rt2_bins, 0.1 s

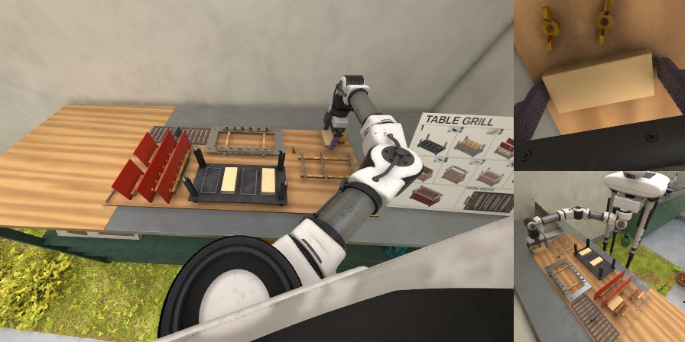R 703 -481 28, -1 -1 -100, -95 32 1, 110. Base. Head -16 53. Camera 241 -21 536, 58 -17 -80, -28 -96 0

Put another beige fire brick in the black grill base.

0 128 128 128 128 128 128 56 128 128 128 128 128
